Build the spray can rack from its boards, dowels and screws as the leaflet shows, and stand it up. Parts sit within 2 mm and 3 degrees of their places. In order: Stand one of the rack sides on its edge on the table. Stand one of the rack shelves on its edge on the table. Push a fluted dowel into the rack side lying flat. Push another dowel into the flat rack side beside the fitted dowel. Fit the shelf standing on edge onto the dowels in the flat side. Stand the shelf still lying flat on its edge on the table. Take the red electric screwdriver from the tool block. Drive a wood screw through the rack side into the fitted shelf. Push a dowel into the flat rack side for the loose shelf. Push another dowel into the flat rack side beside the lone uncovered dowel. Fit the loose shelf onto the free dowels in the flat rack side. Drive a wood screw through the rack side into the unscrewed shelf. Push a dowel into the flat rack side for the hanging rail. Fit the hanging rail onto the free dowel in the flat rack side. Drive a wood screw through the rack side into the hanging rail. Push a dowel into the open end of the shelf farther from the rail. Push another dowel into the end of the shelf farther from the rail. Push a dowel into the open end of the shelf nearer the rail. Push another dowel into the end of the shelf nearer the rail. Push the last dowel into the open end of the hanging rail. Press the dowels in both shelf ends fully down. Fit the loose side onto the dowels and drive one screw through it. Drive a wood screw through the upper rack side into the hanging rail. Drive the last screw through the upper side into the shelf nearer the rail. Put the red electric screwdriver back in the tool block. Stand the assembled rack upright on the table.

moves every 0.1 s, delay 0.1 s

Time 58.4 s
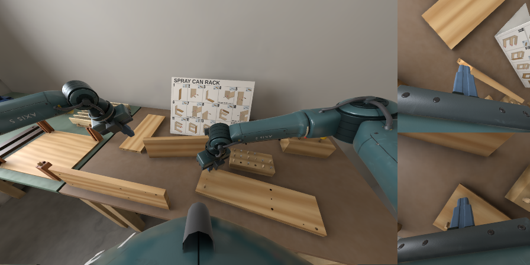C542 R506618325491598515588500548000e582542305 L429590345518593532587470539000e371539270 E500542

R491469506499518501540 L470500469
R490472509498524501536 L474500473
R488474511498528501500 L479501479
R488474511497529501500 L483501483
R487473510497529501500 L489501488
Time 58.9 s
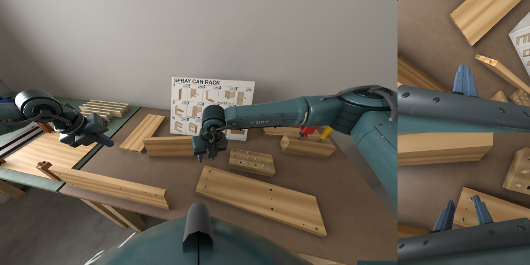C542 R501605328495599514599503517042e577536307 L415590331518593532587470539000e363539251 E500542

R488473510498529502500e484484503 L493500493
R488473510498529502500
R487474511498529501500
R486477511498529501500
R486481511498528501500
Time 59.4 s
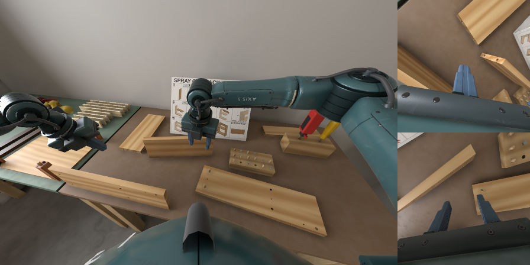C542 R494589334499599511591505460051e566528309 L411590328518593532587470539000e362539246 E500542

R485487512498528502500
R484492513498528502500
R483498514498529501500
R482503514497529501500
R481510514498528501500
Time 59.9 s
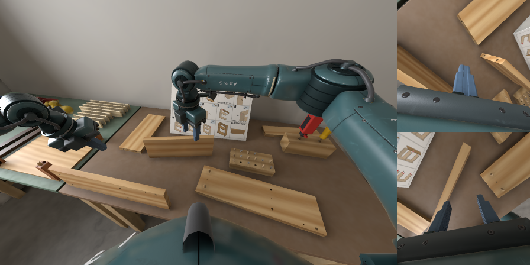C542 R487584340501600507564504423051e557527310 L411590328518593532587470539000e362539246 E500542

R480513515498528501500
R481514514498526501500
R483513513499522502500
R487510511499518501500
R490508509499514501500
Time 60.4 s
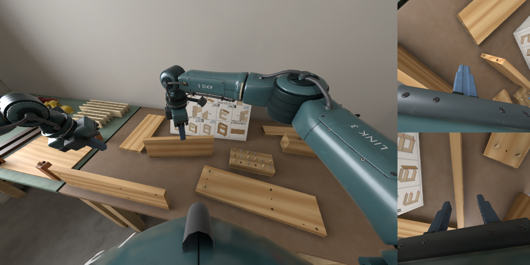C542 R477590347501600501521501402051e542532310 L411590328518593532587470539000e362539246 E500542

R492506505500509501500
R495504503500506501500
R498501502500503500500
hold
hold
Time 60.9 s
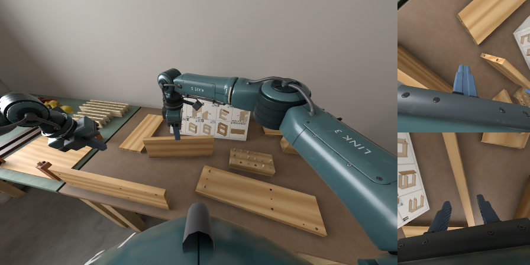C542 R473593350500600500504500400051e537534309 L411590328518593532587470539000e362539246 E500542

hold
R500506500
R501514499
R501524499
R502531499
R502535498501500500500
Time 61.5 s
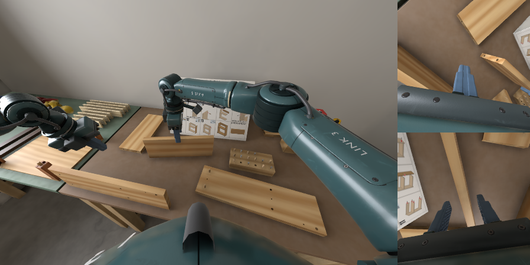C542 R474598350500600500505500400051e537537309 L411590328518593532587470539000e362539246 E500542

R502534498
R501529499
R500521500
R500512500
hold
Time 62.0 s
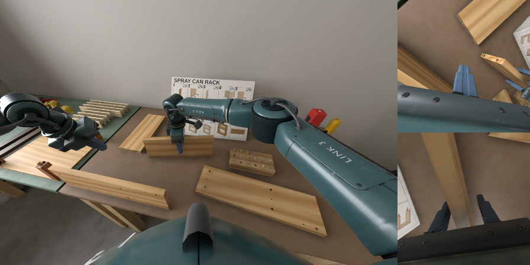C542 R474613349500600501505501400051e537545309 L411590328518593532587470539000e362539246 E500542

hold
R500499500500500500460
R500499500500500500460
R500500500500500500460
R500500500500500500460
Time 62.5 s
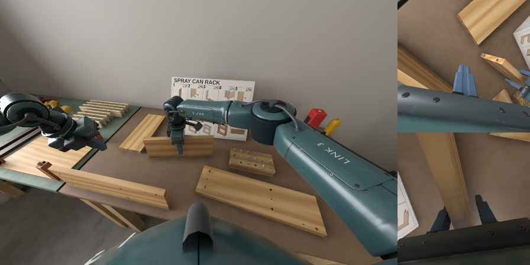C542 R474614349500600501505501400036e537545309 L411590328518593532587470539000e362539246 E500542

hold
hold
hold
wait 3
R500492500
R500482500
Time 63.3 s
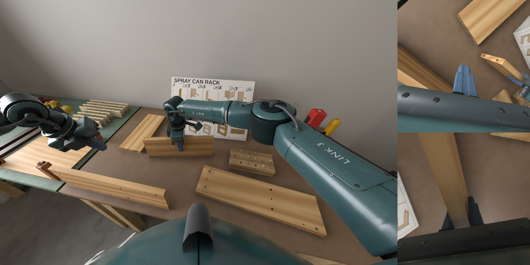C542 R474615349500600501505501400018e537545309 L411590328518593532587470539000e362539246 E500542

R500467501502502501500
R500457501504504503500
R499450503510510506500
R498448504515516509500
R498446505519519511500
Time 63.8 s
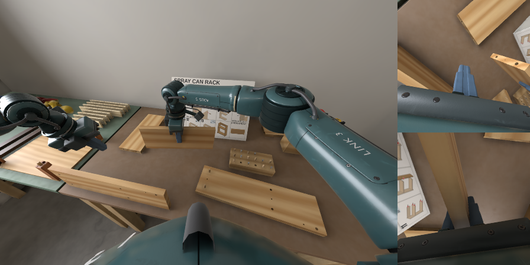C542 R474598350496600508497508400018e543536310 L411590328518593532587470539000e362539246 E500542

R498444506519519511500
R498444506519519511500
R499445505519520511500
R500444505519520512500
R500444505519519511500
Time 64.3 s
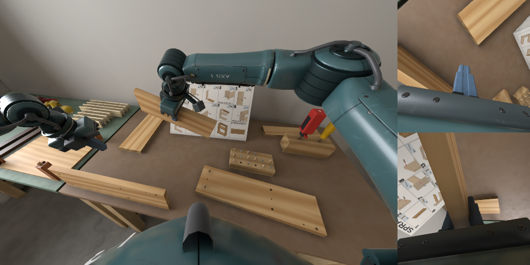C542 R473570352486589544460535415018e554518308 L411590328518593532587470539000e362539246 E500542

R501443505519519511500e500468488
R500444504519519511500e495469487
R501443504519520511500e492471486
R502443504519520511500
R503442503519519511500
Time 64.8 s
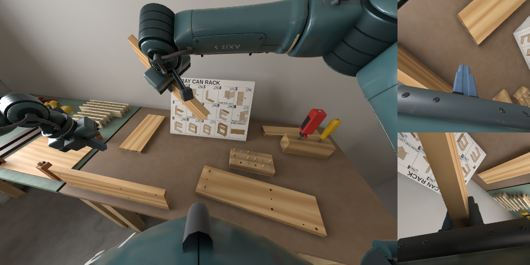C542 R474541354491566575427547449018e553503302 L411590328518593532587470539000e362539246 E500542

R503442502519519511500
R504443502520520511500
R507447503520520511500
R513454505519519511500
R522462507519519511500
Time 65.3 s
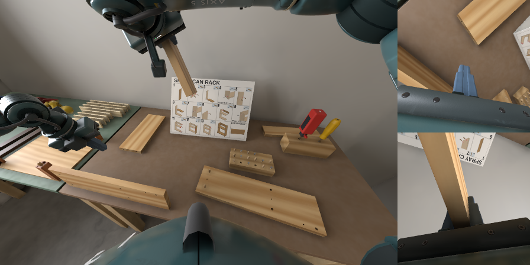C542 R476512356510537592408539495018e545492294 L411590328518593532587470539000e362539246 E500542

R532472510519519511500
R538481512519519510500
R542489513517518509500
R540495513515516508500e508501502
R534498511512512507500e506498499
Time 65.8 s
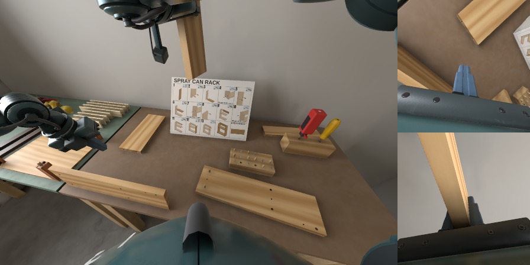C542 R494499362540509591409513538018e545490293 L411590328518593532587470539000e362539246 E500542

R527498508510509505500e503495496
R518498504507507504500e501496497
R511499502504505502500
R505499501501502501500
hold
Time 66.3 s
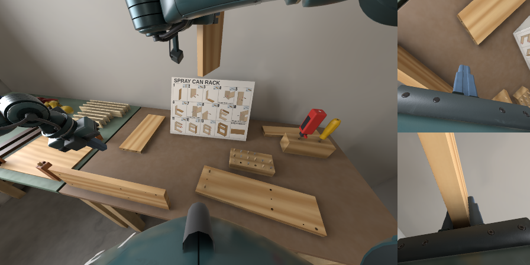C542 R505498366551500586414500551018e546489292 L411590328518593532587470539000e362539246 E500542

R500499500
hold
B499500500
B493497504
B483491511
R500498498501500500500 B470484519
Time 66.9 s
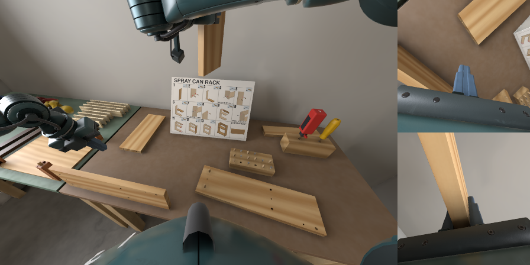C542 R505498366551501586414500551018e547489291 L411590328518593531587470539000e362539246 E500542

B458478525
R501498497 B450474530
B445471534
B443469535
B444470534
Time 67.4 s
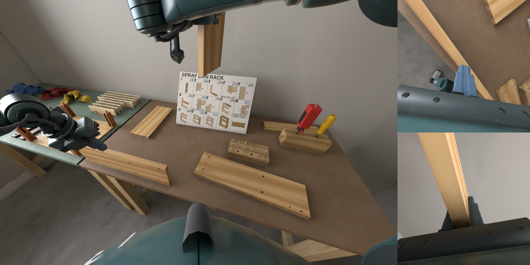C542 R505498366552500586414500552018e547489292 L411590328518593532587470539000e362539246 E500542

B449472532
B457477527
B467482521
B478489513
B490495506
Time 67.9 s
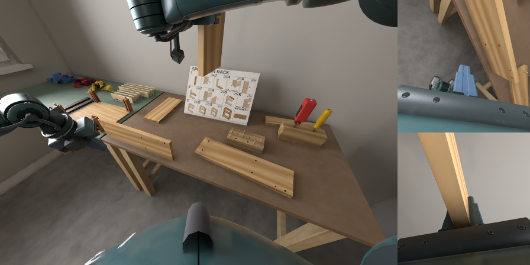C542 R505498366551500586414500551018e546489292 L411590328518593532587470539000e362539247 E500542

hold
hold
hold
hold
R500499499
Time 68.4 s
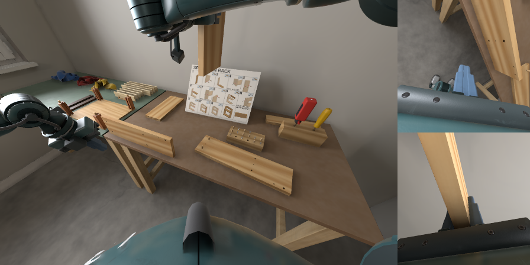C542 R505498366552500586414500552018e547489292 L411590328518593532587470539000e362539246 E500542

hold
hold
hold
R500510499e498499499
R500523500e496500499
R500539500e495506505
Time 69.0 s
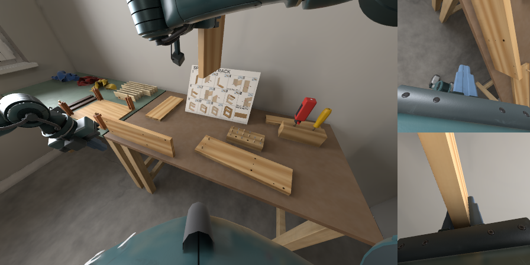C542 R505501366551500586414500551018e546489292 L411590328518593532587470539000e362539246 E500542

R501549499e496514511
R501555499
R501556500
R500556500
R500556499
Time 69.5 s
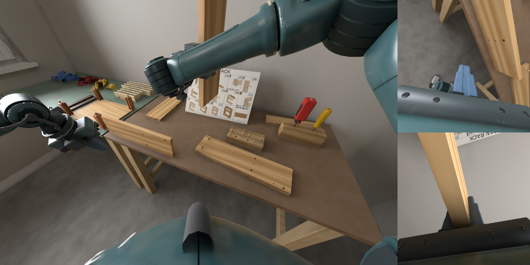C542 R506527366551500586414500551018e544496297 L411590328518593532587470539000e362539246 E500542

R501556499
R501555499
R501555500
R501554500500500499500e488532509
R500550499e488531507
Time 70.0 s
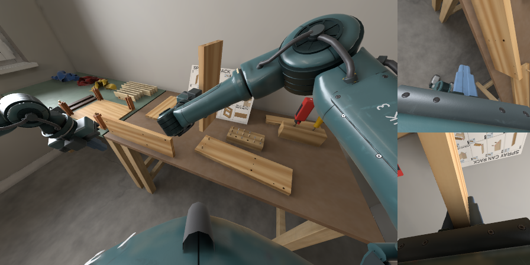C542 R506557366552501586414500552018e539513305 L411590328518593532587470539000e362539246 E500542

R500543499e490527505
R500534499
R501527500500499500500
R500518500
R500511500
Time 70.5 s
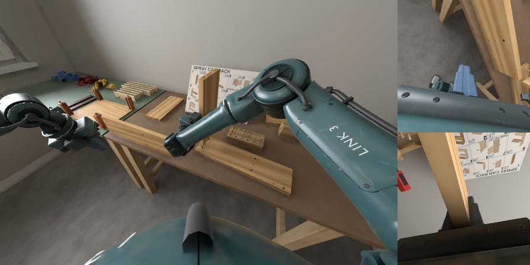C542 R506576365551500586414500551018e534526307 L411590328518593532587470539000e362539246 E500542

hold
hold
hold
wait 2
R498504501
R496509502500499501500
